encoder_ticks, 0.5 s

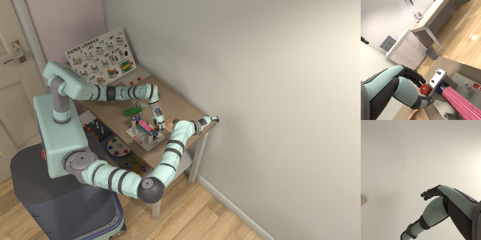R joints 107 81 -83 105 -140 50 -130, 648 -239 313, 47 7 -88, 87 13 48, 81, tips 13 -10 103, 18 89 104, 3 90 105. L joints 63 20 -28 96 99 -108 16, 500 -22 122, 0 -1 -100, -18 98 -1, 32, tips 13 -17 104, 20 -61 106, 5 -62 106. Torso joints 196. Base. Camera 81 -863 1363, 34 52 -78, 89 -45 9
3262,2967,1098,3241,458,2621,565,81,13,-10,103,18,89,104,3,90,105,2763,2277,1727,3135,3171,816,2234,32,13,-17,104,20,-61,106,5,-62,106,196,0,0,2048

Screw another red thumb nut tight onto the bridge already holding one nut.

3263,2966,1098,3241,458,2623,566,81,13,-10,103,18,89,104,3,90,105,2756,2370,1765,3169,3266,782,2228,32,13,-17,104,20,-61,106,5,-61,106,196,0,0,2048
